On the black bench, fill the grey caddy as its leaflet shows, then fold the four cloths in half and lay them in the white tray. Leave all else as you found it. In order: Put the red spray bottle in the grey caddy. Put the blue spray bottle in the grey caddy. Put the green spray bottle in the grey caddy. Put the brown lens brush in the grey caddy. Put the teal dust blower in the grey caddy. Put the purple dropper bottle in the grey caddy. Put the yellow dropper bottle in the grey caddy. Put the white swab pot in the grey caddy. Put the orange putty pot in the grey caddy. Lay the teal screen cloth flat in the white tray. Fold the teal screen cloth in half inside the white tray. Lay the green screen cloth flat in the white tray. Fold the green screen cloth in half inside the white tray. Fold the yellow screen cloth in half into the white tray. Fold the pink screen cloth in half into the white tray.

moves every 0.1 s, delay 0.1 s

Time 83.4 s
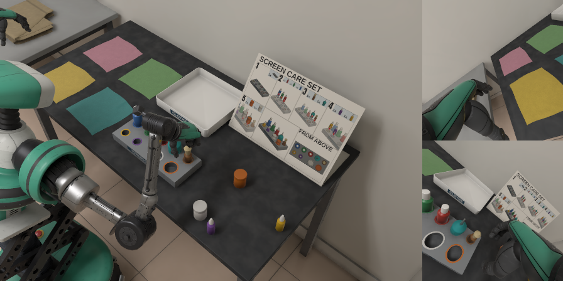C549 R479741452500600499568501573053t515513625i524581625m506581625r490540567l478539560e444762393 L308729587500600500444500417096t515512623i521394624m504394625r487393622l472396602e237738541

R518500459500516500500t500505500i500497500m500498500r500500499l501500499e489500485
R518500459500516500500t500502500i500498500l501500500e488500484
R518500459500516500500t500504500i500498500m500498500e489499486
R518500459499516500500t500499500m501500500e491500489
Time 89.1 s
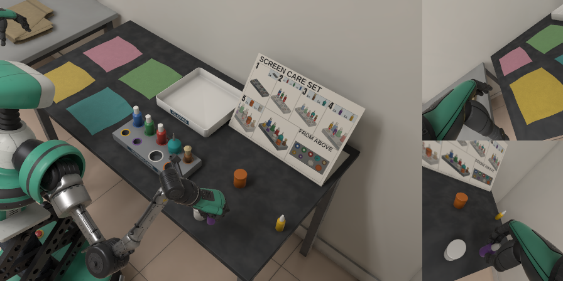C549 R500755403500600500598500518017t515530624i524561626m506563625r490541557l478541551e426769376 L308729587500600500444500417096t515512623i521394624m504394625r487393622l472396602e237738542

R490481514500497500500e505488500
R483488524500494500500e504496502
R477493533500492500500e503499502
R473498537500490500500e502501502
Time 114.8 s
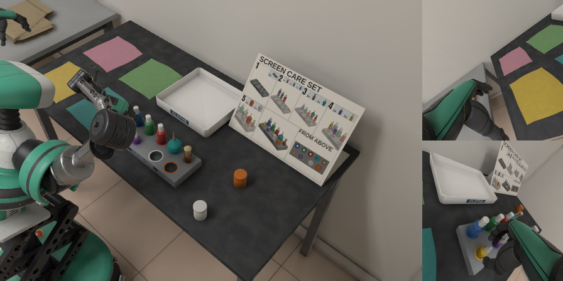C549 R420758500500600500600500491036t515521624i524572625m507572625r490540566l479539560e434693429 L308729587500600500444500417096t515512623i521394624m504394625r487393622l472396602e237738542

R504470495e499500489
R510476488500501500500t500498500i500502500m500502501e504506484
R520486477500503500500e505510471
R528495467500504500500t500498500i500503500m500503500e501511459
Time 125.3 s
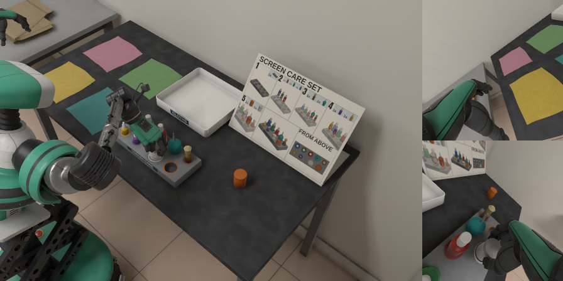C549 R451763473499600503584503445035t515521624i524571625m506571625r490543556l478542551e428696401 L308729587500600500444500417096t515512623i521394624m504394625r487393622l472396602e237738542

R500506500
R500506500
R500506500
R500506500
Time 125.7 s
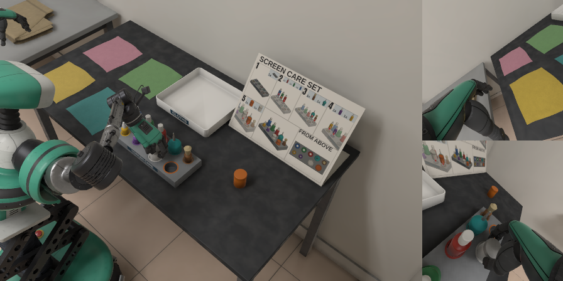C549 R451766473499600503584503445035t515521624i524571625m506571625r490543556l478542551e429696402 L308729587500600500444500417096t515512623i521394624m504394625r487393622l472396602e237738542

R500506500
R500506499
hold
R500501500
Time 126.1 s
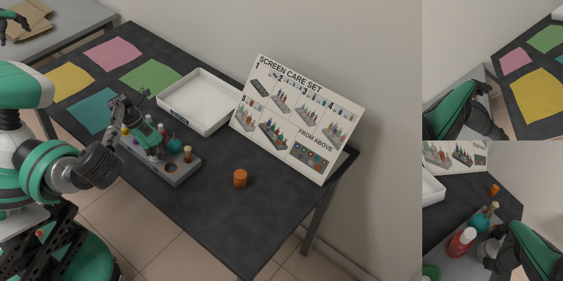C549 R451768473499600503584503445035t515521625i524571625m506571625r490543556l478542551e429697402 L308729587500600500444500417096t515512623i521394624m504394625r487393622l472396602e237738542

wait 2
Rt500511498i499495499m500496499
Rt500504500i500498500m500499500
Rt500499500i500501500m500501500
Rt500499500i500501500m500501500
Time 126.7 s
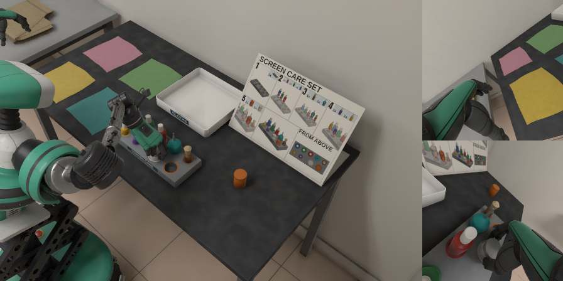C549 R451768473499600503584503445038t515519625i524572626m506572625r490543556l478542551e430697402 L308729587500600500444500417096t515512623i521394624m504394625r487393622l472396602e237738542

Rt500498500i500502500m500502500
Rt500498500i500502500m500502500
Rt500495500i500506500m500506500r500499501l500499501
Rt500494500i500507500m500507500r500499502l500500503
Rt500496500r500498506l500499504
Rr500499504l501497504
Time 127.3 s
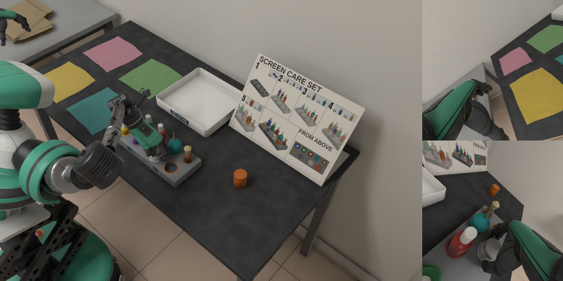C549 R451769473499600503584503445049t515514625i524578626m506578625r490542557l478541552e430697402 L308729587500600500444500417096t515512623i521394624m504394625r487393622l472396602e237738542

Rr500499506l501498504
Rr500499505l501499504
Rr500499503
Rr500500502
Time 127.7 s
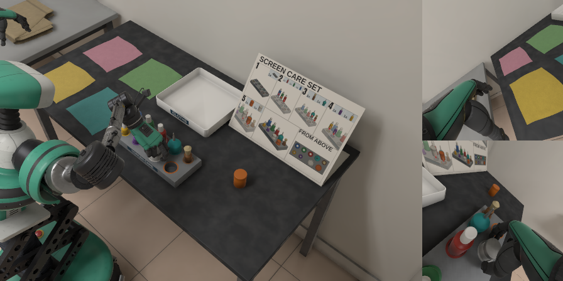C549 R451769473499600503584503445053t515512625i524580626m506581625r490540564l479539558e430697402 L308729587500600500444500417096t515512623i521394624m504394625r487393622l472396602e237738542

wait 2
R499493499
R499485499
R499476500
R500470500
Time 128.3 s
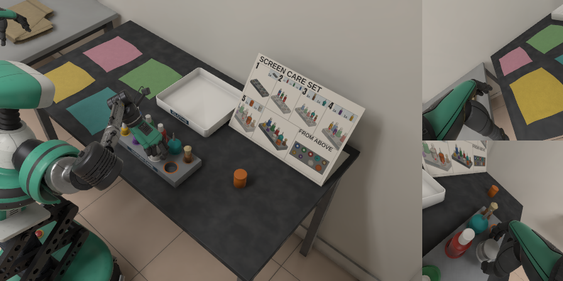C549 R451767473499600503584503445053t515512625i524580626m506581625r490540566l479539559e429697401 L308729587500600500444500417096t515512623i521394624m504394625r487393622l472396602e237738542

R500467500
R500467499
R501469499
R505472498i500501500m500501500
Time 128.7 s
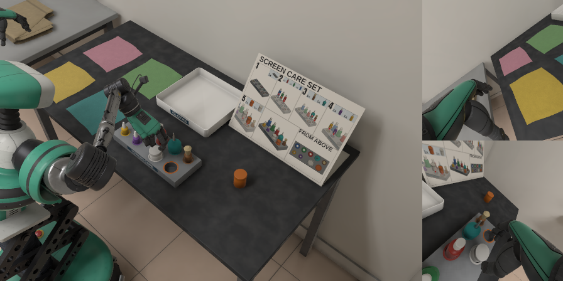C549 R451752473499600503584503445053t515512625i524580626m506581625r490540566l479539559e425695400 L308729587500600500444500417096t515512623i521394624m504394625r487393622l472396602e237738542

R518481494500497500500
R532490489499493500500t500499500i500502500m500502500
R541497486499492500500
R544499486499492500500t500498500i500502500m500502500e500509488
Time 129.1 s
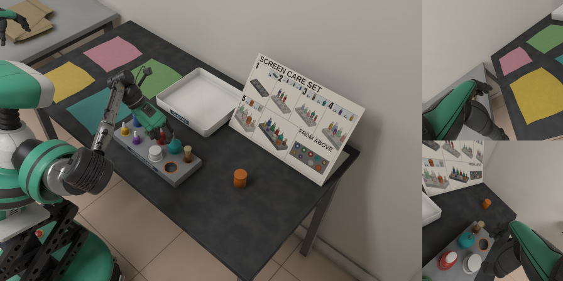C549 R458744470499600503586503450054t515512625i524581626m506582625r490540566l479539559e425697396 L308729587500600500444500417096t515512623i521394624m504394625r487393622l472396602e237738542

R544500486500491499500m500501500e497506490
R544499486500491498500t500498500i500502500m500501500
R544500486499491499500m500501500
R545501485499492499500t500498500i500502500m500502500
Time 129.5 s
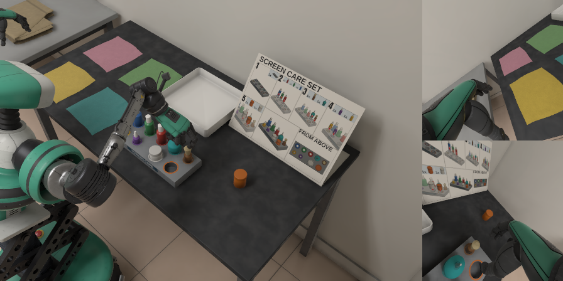C549 R477743465498600503592502461058t515510625i524583626m506583625r490540566l479539559e426702392 L308729587500600500444500417096t515512623i521394624m504394625r487393622l472396602e237738542

R545500486499492499500
R544500486499491499500t500498500m500502500
R544500486500491499500
R544500486500491498500t500498500i500502500e508509502
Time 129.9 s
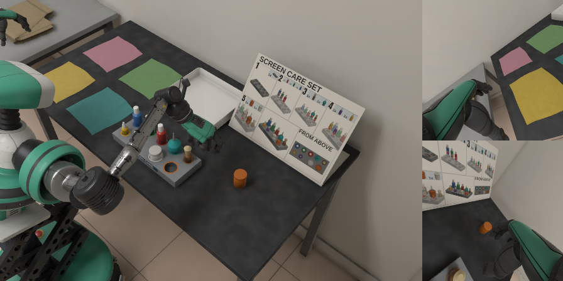C549 R494743459498600501596502471061t515509625i524585626m506585625r490540566l479539559e430707390 L308729587500600500444500417096t515512623i521394624m504394625r487393622l472396602e237738542

R545501486499492498500m500501500
R544501487499492499500m500501500
R539503488500492499500m500501500
R532507490500493499500
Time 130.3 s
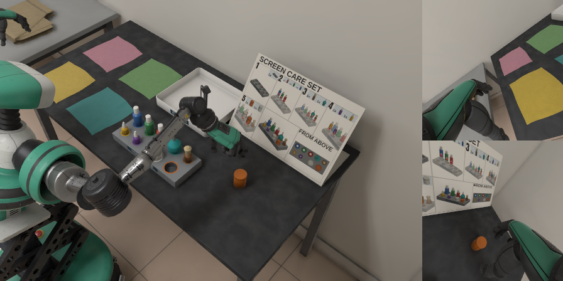C549 R512744453499600500599501483064t515507625i524587626m506586625r490540566l479539559e435712392 L308729587500600500444500417096t515512623i521394624m504394625r487393622l472396602e238738542

R520514494
R509520498
R502522500
R500523501500500499500
